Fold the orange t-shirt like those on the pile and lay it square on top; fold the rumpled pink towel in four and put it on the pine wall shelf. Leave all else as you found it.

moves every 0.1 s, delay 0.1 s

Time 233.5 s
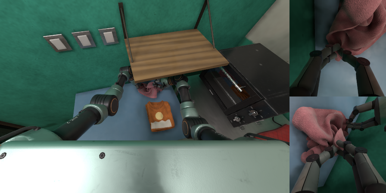C560 R525665378436570532440429537000t500493646i512504647m488503647e564618279 L489679384530594517523511403000t500508646i512498647m488492647e460601298 E500560

R499486497495503501500 L497481494501503499500
R499486497495503501500t500525485 L498482494502504498500
R499487498496503500500 L498484495
R499489497496503500500 L498485496501503499500
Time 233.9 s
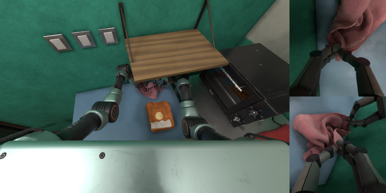C560 R525660377437572530443431545000t500493646i512504647m488503647e563618279 L488671382533593518518512402000t500509646i512498647m488492647e460606293 E500560

R500491498497502501500 L499488497
R500493498498501501500 L499491497501502499500
R500495499499501500500
L499498498
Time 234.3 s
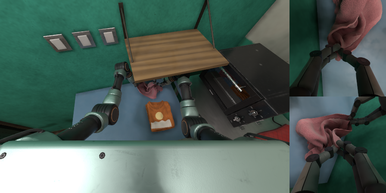C560 R525656376438573529445433550000t500493646i512504647m488503647e563618280 L488666381535592518515514402000t500509646i512498647m488492647e459608291 E500560

hold
hold
hold
R499498498499502501500 L498496497
